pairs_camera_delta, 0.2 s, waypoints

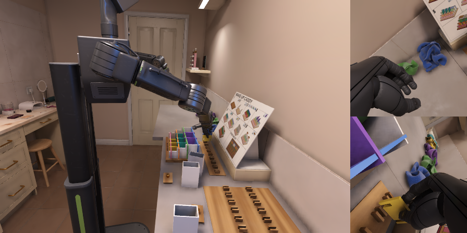R 202 123 1061, 30 88 38, -4 -38 92, 0, tips 13 33 104, 22 44 105, 4 45 105, -8 34 51, -18 33 46. L -19 -195 1187, -4 95 30, -97 3 -22, 13, tips 13 -26 105, 20 -52 105, 5 -52 105, -9 -34 55, -18 -32 50. Base. Camera 497, 4 -95 -30

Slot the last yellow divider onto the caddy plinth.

R: position x=-14 y=-52 z=-17 rotation rx=+0.0 ry=+0.0 rz=+0.1 thumb thumb_x=+4 thumb_y=+30 thumb_z=-17 index index_x=-6 index_y=-15 index_z=-8 middle middle_x=+0 middle_y=-15 middle_z=-9 ring ring_x=+0 ring_y=+0 ring_z=-1 little little_x=+0 little_y=+0 little_z=-1 | L: position x=+0 y=+0 z=+0 grip=+1 thumb thumb_x=+0 thumb_y=+0 thumb_z=+0 index index_x=+0 index_y=+0 index_z=+0 middle middle_x=-1 middle_y=-1 middle_z=+0 ring ring_x=+0 ring_y=+0 ring_z=+0 little little_x=+0 little_y=+0 little_z=+0 | base forward=+0 left=+0 turn_left=+0.0
